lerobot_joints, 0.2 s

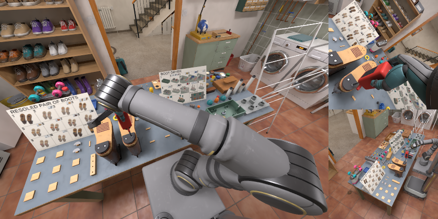R joints -34 -28 8 116 -19 61 35, 315 184 401, 3 -3 -100, 98 19 2, 36, tips 19 15 105, 17 63 105, 3 63 105. Torso joints 574. Base. Head -22 50. Camera 9 130 742, 60 -24 -76, -37 -93 0
{"j1.pos": -34.4, "j2.pos": -28.1, "j3.pos": 7.9, "j4.pos": 115.9, "j5.pos": -19.0, "j6.pos": 60.8, "j7.pos": 35.2, "grip.pos": 44, "thumb_x.pos": 19.2, "thumb_y.pos": 14.6, "thumb_z.pos": 104.6, "index_x.pos": 17.1, "index_y.pos": 63.0, "index_z.pos": 105.1, "middle_x.pos": 2.7, "middle_y.pos": 62.9, "middle_z.pos": 105.2, "t1.pos": 573.8, "forward.pos": 0.0, "left.pos": 0.0, "turn_left.pos": 0.0, "pan.pos": -21.9, "tilt.pos": 50.0}

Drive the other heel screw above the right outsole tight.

{"j1.pos": -34.3, "j2.pos": -28.1, "j3.pos": 8.1, "j4.pos": 117.0, "j5.pos": -19.3, "j6.pos": 60.1, "j7.pos": 35.7, "grip.pos": 26, "thumb_x.pos": 18.7, "thumb_y.pos": 42.4, "thumb_z.pos": 96.8, "index_x.pos": 16.7, "index_y.pos": 47.4, "index_z.pos": 101.6, "middle_x.pos": 4.0, "middle_y.pos": 52.3, "middle_z.pos": 102.8, "t1.pos": 573.2, "forward.pos": 0.0, "left.pos": -0.1, "turn_left.pos": 0.0, "pan.pos": -21.9, "tilt.pos": 49.9}
